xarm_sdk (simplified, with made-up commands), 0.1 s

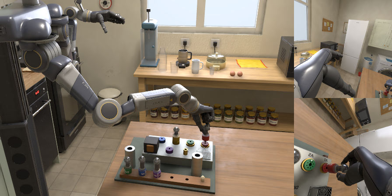R 706 -198 141, 31 -28 -91, 69 72 1, 13, tips 15 27 124, 15 65 125, 7 45 63, -10 43 56, -22 42 51. L 365 307 512, 58 -60 -55, -81 -44 -38, 96, tips 15 12 123, 21 -106 124, 4 -106 125, -13 -107 122, -28 -104 102. Base. Camera 281 -1220 797, 15 89 -42, 99 -17 -2
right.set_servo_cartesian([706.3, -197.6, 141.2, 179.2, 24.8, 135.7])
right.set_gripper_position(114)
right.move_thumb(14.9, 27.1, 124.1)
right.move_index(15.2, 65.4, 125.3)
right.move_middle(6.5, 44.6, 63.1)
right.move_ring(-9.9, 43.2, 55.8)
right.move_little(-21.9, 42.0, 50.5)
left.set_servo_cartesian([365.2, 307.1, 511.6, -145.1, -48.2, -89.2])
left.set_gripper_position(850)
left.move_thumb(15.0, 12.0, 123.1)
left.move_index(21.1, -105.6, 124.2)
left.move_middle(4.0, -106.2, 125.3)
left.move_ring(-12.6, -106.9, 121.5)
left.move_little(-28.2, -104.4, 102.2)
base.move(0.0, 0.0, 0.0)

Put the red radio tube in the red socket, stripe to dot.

right.set_servo_cartesian([706.0, -197.7, 133.6, 179.4, 24.9, 136.1])
right.set_gripper_position(0)
right.move_thumb(15.7, 38.9, 121.1)
right.move_index(16.8, 54.1, 122.1)
right.move_middle(6.5, 44.7, 63.2)
right.move_ring(-10.0, 43.4, 55.7)
right.move_little(-21.5, 42.0, 50.4)
left.set_servo_cartesian([365.0, 307.1, 511.6, -145.1, -48.2, -89.2])
base.move(-0.1, -0.1, 0.0)
